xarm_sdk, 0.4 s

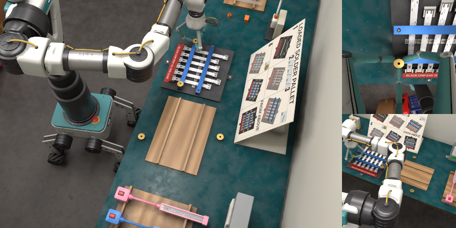R 583 177 11, 0 0 -100, -63 -77 0, 21, tips 0 -18 169, 15 8 168, -14 8 168. Base. Camera 674 -793 1253, -10 45 -89, 99 15 -4
arm.set_servo_cartesian([582.5, 177.3, 10.6, -179.9, -0.1, -39.2])
arm.set_gripper_position(104)
arm.move_thumb(0.0, -17.6, 168.8)
arm.move_index(14.9, 8.5, 168.4)
arm.move_middle(-14.4, 8.2, 168.3)
base.move(0.0, 0.0, 0.0)

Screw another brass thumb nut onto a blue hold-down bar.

arm.set_servo_cartesian([582.3, 176.8, 9.6, -179.9, -0.1, -100.8])
arm.set_gripper_position(19)
arm.move_thumb(0.0, -3.6, 159.3)
arm.move_index(-0.8, -0.7, 158.2)
arm.move_middle(0.3, -0.5, 158.3)
base.move(0.0, 0.1, 0.0)
